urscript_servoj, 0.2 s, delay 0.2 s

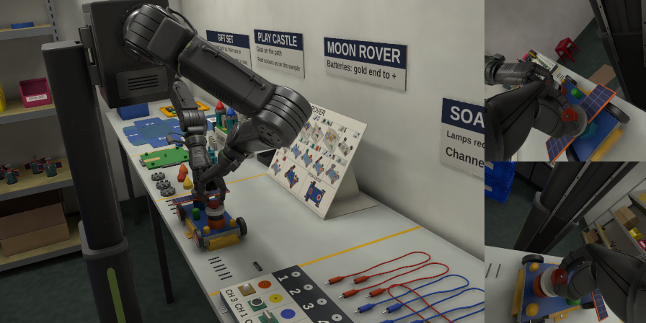R joints 50 40 -107 116 77 -53 -71, 192 -69 919, 0 -1 -100, -81 59 0, 23, tips 12 21 104, 21 57 105, 6 55 105, -8 34 53, -18 33 48. L joints 43 49 -109 125 38 -34 -13, 190 63 917, 0 0 -100, 19 98 0, 21, tips 16 -21 105, 20 -55 105, 4 -55 105, -8 -33 51, -18 -33 47. Torso joints 923. Base. Camera -120 -1171 1451, 32 88 -35, 92 -38 -9
servoj([0.8716, 0.6904, -1.8662, 2.0304, 1.3517, -0.9247, -1.2457]) # right
rq_move(183) # right
set_thumb([0.012, 0.021, 0.104]) # right
set_index([0.021, 0.057, 0.105]) # right
set_middle([0.006, 0.055, 0.105]) # right
set_ring([-0.008, 0.034, 0.053]) # right
set_little([-0.018, 0.033, 0.048]) # right
servoj([0.7571, 0.8480, -1.8983, 2.1784, 0.6614, -0.5961, -0.2201]) # left
rq_move(188) # left
set_thumb([0.016, -0.021, 0.105]) # left
set_index([0.020, -0.055, 0.105]) # left
set_middle([0.004, -0.055, 0.105]) # left
set_ring([-0.008, -0.033, 0.051]) # left
set_little([-0.018, -0.033, 0.047]) # left
set_torso([0.923])
set_base([0.000, 0.000, 0.0000])

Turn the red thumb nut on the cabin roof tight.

servoj([0.4462, 0.9235, -1.5847, 2.2193, 0.5713, -0.6839, -0.2006]) # right
rq_move(234) # right
set_thumb([0.016, 0.049, 0.093]) # right
set_index([0.018, 0.043, 0.101]) # right
set_middle([0.004, 0.044, 0.101]) # right
set_ring([-0.008, 0.034, 0.051]) # right
set_little([-0.018, 0.033, 0.045]) # right
servoj([1.1572, 0.5071, -2.1883, 1.9865, 1.5508, -0.7635, -1.3572]) # left
rq_move(236) # left
set_thumb([0.013, -0.053, 0.090]) # left
set_index([0.018, -0.042, 0.101]) # left
set_middle([0.004, -0.041, 0.099]) # left
set_ring([-0.008, -0.034, 0.048]) # left
set_little([-0.017, -0.033, 0.044]) # left
set_torso([0.922])
set_base([0.000, 0.000, -0.0001])
